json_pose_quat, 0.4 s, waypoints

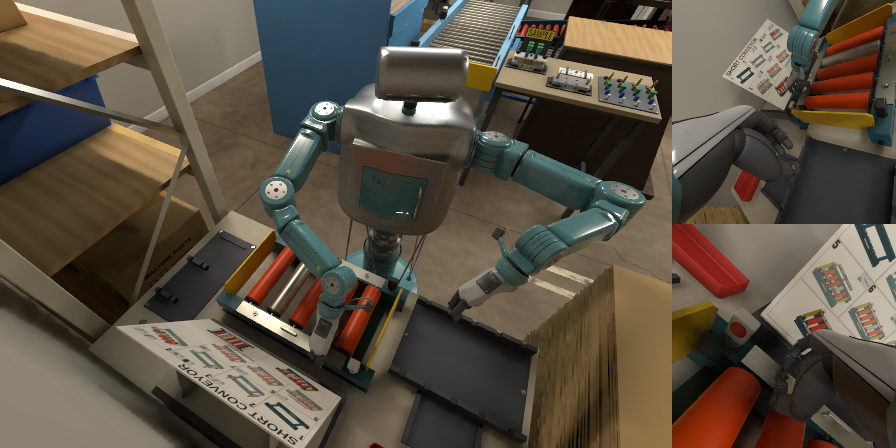R 623 -55 73, 2 0 -100, 99 -17 2, 7, tips 16 32 105, 20 62 107, 7 45 71. L 479 241 247, 0 -1 -100, -71 70 -1, 20, tips 15 -29 125, 21 -64 125, 4 -64 125. Base. Camera 897 58 941, -62 -20 -76, -31 95 1
{"right": {"position": [0.623, -0.055, 0.073], "rotation": [0.006, 0.764, 0.645, 0.006], "gripper": 0.007, "thumb": [0.016, 0.032, 0.105], "index": [0.020, 0.062, 0.107], "middle": [0.007, 0.045, 0.071]}, "left": {"position": [0.479, 0.241, 0.247], "rotation": [0.000, 0.384, -0.923, 0.004], "gripper": 0.020, "thumb": [0.015, -0.029, 0.125], "index": [0.021, -0.064, 0.125], "middle": [0.004, -0.064, 0.125]}, "base": [0.000, 0.000, 0.000]}

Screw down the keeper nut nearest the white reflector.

{"right": {"position": [0.623, -0.055, 0.074], "rotation": [0.002, 0.768, 0.641, 0.003], "gripper": 0.000, "thumb": [0.009, 0.038, 0.105], "index": [0.027, 0.055, 0.106]}, "left": {"gripper": 0.021, "thumb": [0.015, -0.029, 0.124]}, "base": [0.000, 0.001, 0.000]}
